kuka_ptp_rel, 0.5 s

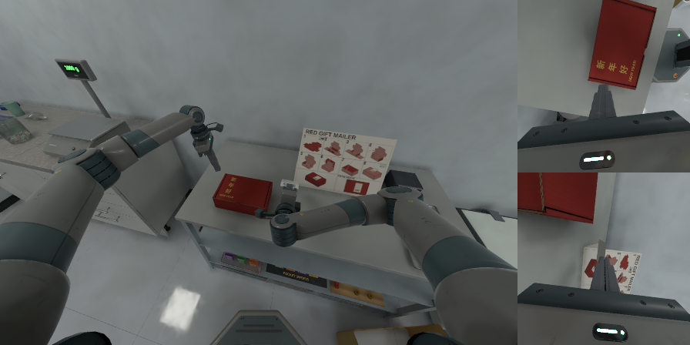R joints 60 26 -102 125 -12 -114 14, 599 -126 164, 90 -22 -36, 35 -9 93, 0. L joints 74 31 -74 72 85 -88 -45, 717 193 162, -5 -20 -98, -99 -11 7, 0. Torso joints 791. Base. Head 0 45. Camera 138 1 718, 70 0 -71, 0 -100 0

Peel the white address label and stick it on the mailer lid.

R: PTP_REL {A1 -3.85, A2 -19.03, A3 7.68, A4 -17.80, A5 0.29, A6 -0.05, A7 -6.87}
R: GRIP(0.0)
